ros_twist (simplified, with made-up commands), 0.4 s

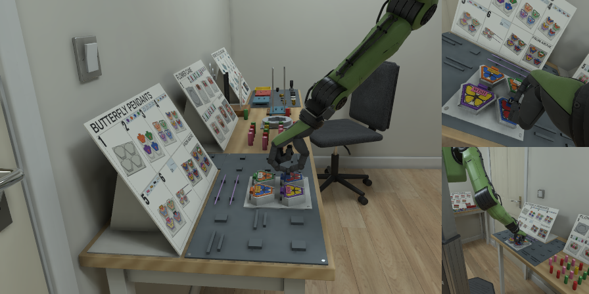R 236 -407 35, 4 13 -99, 84 -55 -4, 1, tips 18 34 107, 19 55 108, 7 45 62, -10 43 56. Base. Camera 658 392 421, -28 -90 -32, -95 31 -6

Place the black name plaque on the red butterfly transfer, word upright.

twist: {linear: {x: 0.000, y: -0.003, z: -0.014}, angular: {x: 0.04, y: -0.09, z: 0.08}}
gripper: {position: 0.000}
thumb: {thumb_x: 0.000, thumb_y: 0.000, thumb_z: 0.000}
index: {index_x: 0.000, index_y: 0.000, index_z: 0.000}
middle: {middle_x: 0.000, middle_y: 0.000, middle_z: 0.000}
ring: {ring_x: 0.000, ring_y: 0.000, ring_z: 0.000}
cmd_vel: {linear: {x: 0.000, y: 0.000}, angular: {z: 0.000}}
